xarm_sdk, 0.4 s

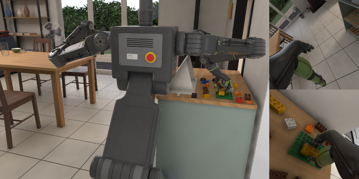R 394 -382 843, 0 -1 -100, -3 -100 1, 26, tips 15 26 124, 24 67 125, 6 68 125, -10 42 56, -22 42 51. L 388 444 1027, 0 0 -100, -100 0 0, 96, tips 15 12 123, 21 -106 124, 4 -106 125, -13 -107 122, -28 -104 102. Base. Camera -982 -286 1265, 90 31 -31, 32 -95 0
right.set_servo_cartesian([394.3, -382.2, 843.4, 179.4, -0.1, -1.6])
right.set_gripper_position(230)
right.move_thumb(15.4, 26.3, 124.0)
right.move_index(24.2, 67.2, 125.5)
right.move_middle(6.1, 67.5, 125.0)
right.move_ring(-10.4, 42.3, 56.1)
right.move_little(-22.0, 41.8, 50.7)
left.set_servo_cartesian([388.2, 444.5, 1027.3, 179.9, -0.1, -90.0])
left.set_gripper_position(850)
left.move_thumb(15.0, 12.0, 123.1)
left.move_index(21.1, -105.6, 124.2)
left.move_middle(4.0, -106.2, 125.3)
left.move_ring(-12.6, -106.9, 121.5)
left.move_little(-28.2, -104.4, 102.2)
base.move(0.0, 0.0, 0.0)

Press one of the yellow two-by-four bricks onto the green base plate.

right.set_servo_cartesian([393.9, -382.5, 838.5, 179.4, -0.1, -1.6])
right.set_gripper_position(102)
right.move_thumb(17.6, 49.7, 116.8)
right.move_index(21.7, 55.1, 122.1)
right.move_middle(6.2, 56.2, 120.8)
right.move_ring(-10.6, 42.5, 56.0)
right.move_little(-21.3, 41.0, 51.3)
left.set_servo_cartesian([387.6, 444.7, 1027.3, 179.9, -0.2, -90.0])
base.move(-0.1, -0.1, 0.0)
